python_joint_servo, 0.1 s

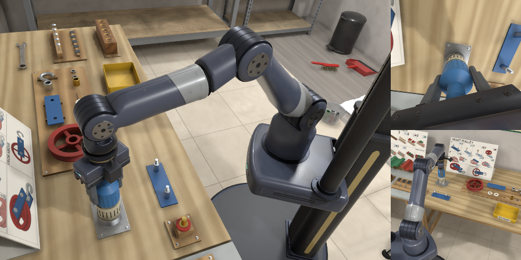R joints -42 55 42 0 84 -108, 518 406 910, 0 0 -100, -51 -86 0, 57. Torso joints 412. Base. Camera 291 831 1543, 7 -74 -67, -98 -19 10
arm.servo_j([-0.725, 0.954, 0.729, -0.001, 1.458, -1.886])
arm.gripper.move(0.057)
torso.move(0.412)
base.move(0.000, 0.000, 0.000)

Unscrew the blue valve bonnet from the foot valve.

arm.servo_j([-0.728, 0.952, 0.725, -0.001, 1.465, -2.369])
arm.gripper.move(0.047)
